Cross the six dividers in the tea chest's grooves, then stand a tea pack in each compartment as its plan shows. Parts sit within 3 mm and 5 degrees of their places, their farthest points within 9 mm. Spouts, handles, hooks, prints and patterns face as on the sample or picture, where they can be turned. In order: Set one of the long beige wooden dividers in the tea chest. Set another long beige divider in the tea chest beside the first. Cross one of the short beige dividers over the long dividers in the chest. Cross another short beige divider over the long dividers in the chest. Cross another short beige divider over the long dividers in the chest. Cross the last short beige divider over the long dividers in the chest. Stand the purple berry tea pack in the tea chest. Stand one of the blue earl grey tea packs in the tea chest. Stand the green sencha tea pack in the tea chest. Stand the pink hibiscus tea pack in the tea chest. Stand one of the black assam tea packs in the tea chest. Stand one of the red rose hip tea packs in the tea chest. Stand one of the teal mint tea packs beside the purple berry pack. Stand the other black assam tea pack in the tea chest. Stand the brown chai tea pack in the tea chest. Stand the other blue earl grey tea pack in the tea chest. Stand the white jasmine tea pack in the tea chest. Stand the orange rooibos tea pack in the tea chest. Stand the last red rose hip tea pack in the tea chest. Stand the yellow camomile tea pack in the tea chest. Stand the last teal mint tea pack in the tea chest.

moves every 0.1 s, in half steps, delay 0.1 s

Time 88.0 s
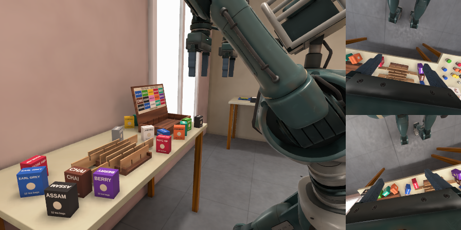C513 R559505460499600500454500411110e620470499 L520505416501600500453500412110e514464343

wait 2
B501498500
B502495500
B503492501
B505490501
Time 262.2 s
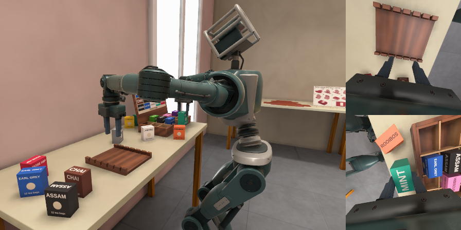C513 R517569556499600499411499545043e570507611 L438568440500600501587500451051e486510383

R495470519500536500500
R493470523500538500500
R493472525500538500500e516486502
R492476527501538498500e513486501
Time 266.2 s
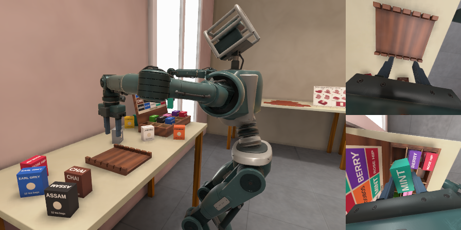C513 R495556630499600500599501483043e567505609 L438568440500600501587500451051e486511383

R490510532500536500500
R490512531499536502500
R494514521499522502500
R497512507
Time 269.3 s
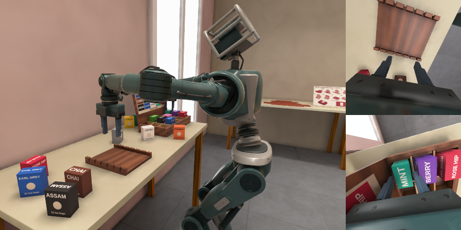C513 R493575636499600501590501457051e565511610 L437566435500600501593500464060e489511380

R572442491 L488494448500462500500
R597470488 L488496448500462500500
R608492486499500497500 L490498449500460500500
R602504486 L490498449500460500500
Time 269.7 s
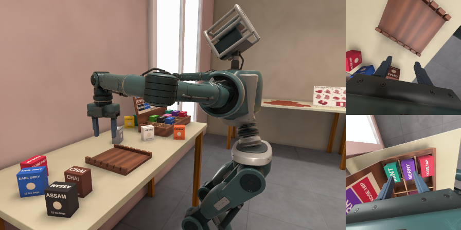C513 R510564634499600502590502457051e586509614 L434565424500600501600500493060e492513376

R577514489 L489500446500462500500
R550518492 L488500448500462500500
R525514497 L488502448500460500500e515498489
R509506499 L488500448501462498500
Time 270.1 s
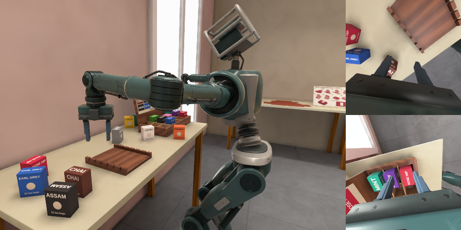C513 R524566631500600501590501457051e598512615 L432565413500600501598500522060e496514373

L488500448500462500500
R500500500 L488502448498462499500
L488500448500462500500
L487500450500462500500
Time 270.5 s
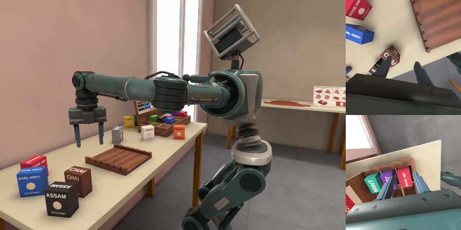C513 R525567632500600501590500457051e598512614 L429565401500600501587499549060e498515372

L490502449500462500500
L488502448500460500500
L488502448500462500500
L488504448500462500500
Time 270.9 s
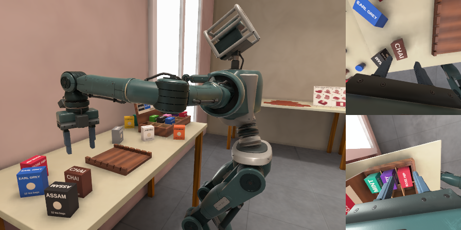C513 R525567632500600501590500457051e598512615 L426566390500600501569499572060e498516371

L490508449500462500500
L489510451500460500500
L487514450498460499500
L488518453498462499500
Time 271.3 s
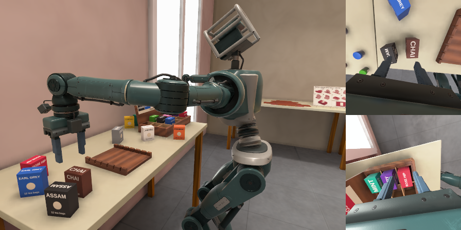C513 R525567632500600501590500457051e598512615 L424567379500600501545499589060e498516372

L491526458500462500500
L491532462500462500500
L493538474500468500500
L496538488500476500500
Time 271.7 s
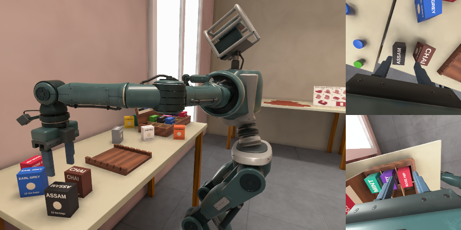C513 R525567632500600501590500457051e598512615 L422573370500600501519499598060e496517373

L499526497
L500512500500496500500
L500504500
hold
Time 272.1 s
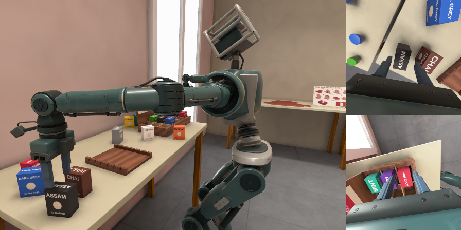C513 R525567632500600501590500457051e598512615 L422578370500600501510499599060e496518373

hold
hold
L504514495498502499500
L507530492496502499500
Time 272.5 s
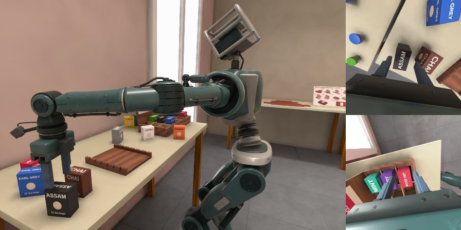C513 R525567632500600501590500457051e598512615 L422579369501600500511500599060e496518373

L505538493
L501538496
L500528500
L500518500
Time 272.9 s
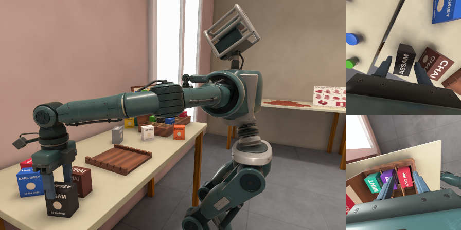C513 R525567632500600501590500457051e598512615 L423587368501600499511501599060e496519373

hold
L500502500
L500500500500500500482
hold
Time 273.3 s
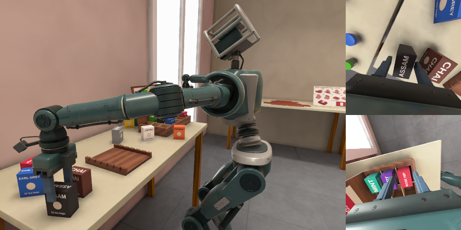C513 R525567632500600501590500457051e598512615 L423588368501600499511501599057e495520373

hold
hold
hold
hold
L500474500500502500500
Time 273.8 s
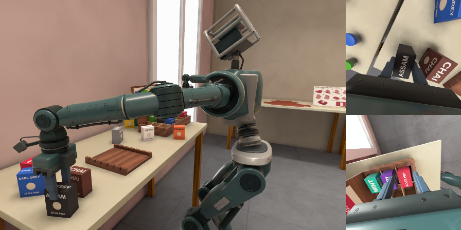C513 R525567632500600501590500457051e598512615 L423588368501600499511501599043e495520373

L501444503500508500500
L506418511500516500500
L508404523500524500500
L517404541500528500500e514482492
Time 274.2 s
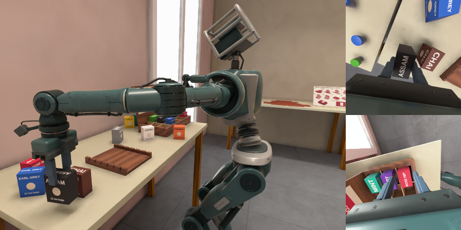C513 R525567632500600501590500457051e598512615 L424572371501600499522501597043e498517371

L522416560500528500500e514484492
Re498492499 L529438580500528500500
L533458592501528498500
L535478599501528498500
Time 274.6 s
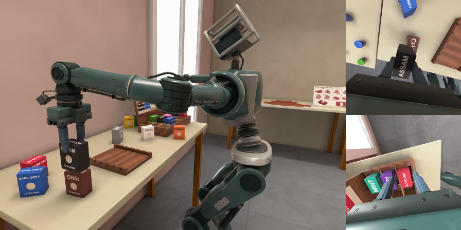C513 R525567632500600501590500457051e598511614 L429558387500600499542501591043e500515370

L535490604501530498500
L537498604501528498500
L536500606501528498500
L536502606501528498500
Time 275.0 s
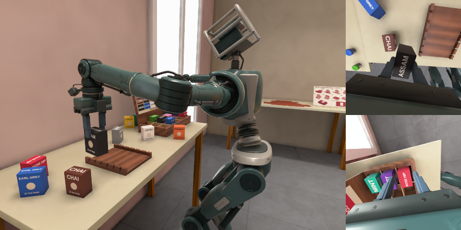C513 R525567632500600501590500457051e598511614 L437556409501600499561501579043e499514371

L536502606501528498500
L536502606503528499500e474478524
L535500604502528501500
L537500604500530500500
